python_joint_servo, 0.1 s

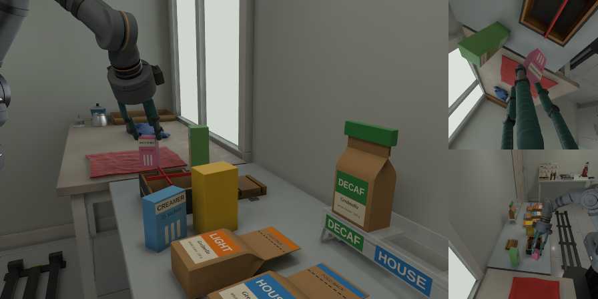R joints -64 96 25 104 20 74 -50, 508 104 938, 26 52 -81, -35 -73 -58, 54. Torso joints 673. Base. Camera 365 -765 1113, 38 89 -26, 92 -39 0
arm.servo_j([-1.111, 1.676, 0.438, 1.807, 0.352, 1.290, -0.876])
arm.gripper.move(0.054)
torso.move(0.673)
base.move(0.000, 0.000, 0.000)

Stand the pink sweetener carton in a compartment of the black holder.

arm.servo_j([-1.087, 1.718, 0.347, 1.828, 0.345, 1.302, -0.760])
arm.gripper.move(0.052)
